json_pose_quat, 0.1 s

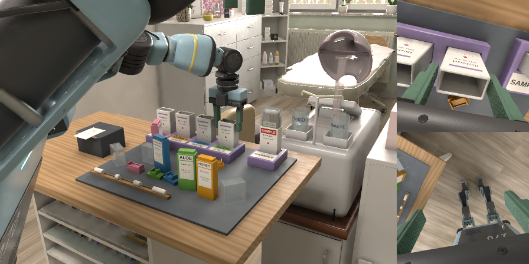R 431 33 506, 0 0 -100, 0 -100 0, 110. L 554 619 105, 1 0 -100, 72 -69 1, 66. Base. Camera 288 -479 534, 14 92 -37, 99 -17 -4
{"right": {"position": [0.431, 0.033, 0.506], "rotation": [0.000, -1.000, 0.000, -0.001], "gripper": 0.110}, "left": {"position": [0.554, 0.619, 0.105], "rotation": [0.004, 0.919, 0.394, 0.004], "gripper": 0.066}, "base": [0.000, 0.000, 0.000]}

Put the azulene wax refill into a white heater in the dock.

{"left": {"position": [0.554, 0.619, 0.109], "gripper": 0.073}}
